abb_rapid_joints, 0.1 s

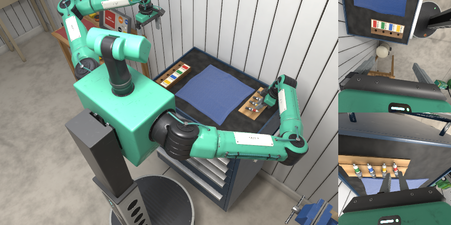R joints 69 47 -78 80 -79 79 101, 638 -266 1021, -13 40 -91, -95 -30 1, 22. L joints 114 65 -96 116 -74 100 -39, 488 335 1284, -1 0 -100, -100 1 1, 110. Torso joints 796. Base. Camera -299 -613 2175, 41 46 -79, 68 -73 -7
T_ROB_R: MoveAbsJ [68.6,46.9,-77.7,79.8,-79.0,78.6,100.8], vmax, fine, tool0;
T_ROB_R: g_MoveTo 21.7;
T_ROB_L: MoveAbsJ [113.8,65.3,-96.4,115.8,-74.5,99.6,-39.2], vmax, fine, tool0;
T_ROB_L: g_MoveTo 110.0;
Set_torso [796.2];
Set_base [0.0,0.0,0.0];

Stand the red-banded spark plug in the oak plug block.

T_ROB_R: MoveAbsJ [66.9,46.5,-78.2,80.4,-80.1,76.3,101.3], vmax, fine, tool0;
Set_base [0.0,0.1,0.0];
